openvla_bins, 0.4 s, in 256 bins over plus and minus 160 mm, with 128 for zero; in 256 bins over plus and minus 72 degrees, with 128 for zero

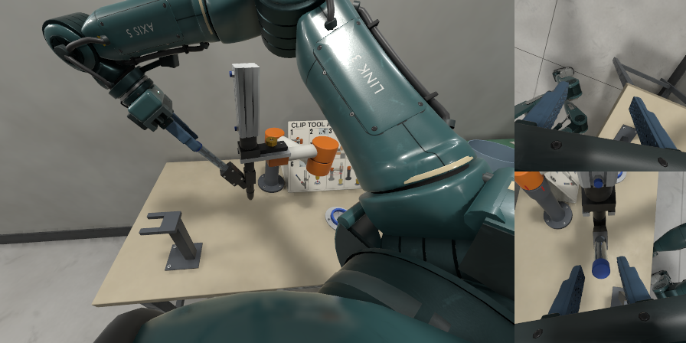R -146 -70 385, 52 56 64, 38 52 -76, 42. L -494 225 153, 0 75 66, -25 -64 73, 78. Base. Head -34 41. Camera 565, 0 -76 -65

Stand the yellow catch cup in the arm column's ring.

117 154 99 132 120 128 98 128 128 128 128 128 128 180 128 128 128 128 128
